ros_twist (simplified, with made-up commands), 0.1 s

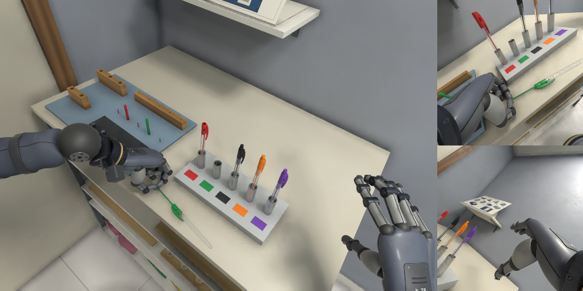R 541 -253 181, 67 61 -42, 31 28 91, 96, tips 15 -12 123, 21 106 124, 4 106 125, -13 107 122, -28 104 102. L 438 127 0, 0 -23 -97, -98 20 -4, 0, tips 17 -39 106, 19 -51 108, 6 -44 67, -10 -41 60, -22 -40 54. Base. Camera 214 -182 553, 58 38 -72, 61 -79 8

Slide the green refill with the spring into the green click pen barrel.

right_twist: {linear: {x: 0.000, y: 0.000, z: 0.000}, angular: {x: 0.00, y: 0.00, z: 0.00}}
right_gripper: {position: 0.096}
right_thumb: {thumb_x: 0.000, thumb_y: 0.000, thumb_z: 0.000}
right_index: {index_x: 0.000, index_y: 0.000, index_z: 0.000}
right_middle: {middle_x: 0.000, middle_y: 0.000, middle_z: 0.000}
right_ring: {ring_x: 0.000, ring_y: 0.000, ring_z: 0.000}
right_little: {little_x: 0.000, little_y: 0.000, little_z: 0.000}
left_twist: {linear: {x: -0.002, y: -0.007, z: -0.001}, angular: {x: 0.02, y: -0.04, z: 0.00}}
left_gripper: {position: 0.000}
left_thumb: {thumb_x: 0.000, thumb_y: 0.000, thumb_z: 0.000}
left_index: {index_x: 0.000, index_y: 0.000, index_z: 0.000}
left_middle: {middle_x: 0.000, middle_y: 0.000, middle_z: 0.000}
left_ring: {ring_x: 0.000, ring_y: 0.000, ring_z: 0.000}
left_little: {little_x: 0.000, little_y: 0.000, little_z: 0.000}
cmd_vel: {linear: {x: 0.000, y: 0.000}, angular: {z: 0.00}}
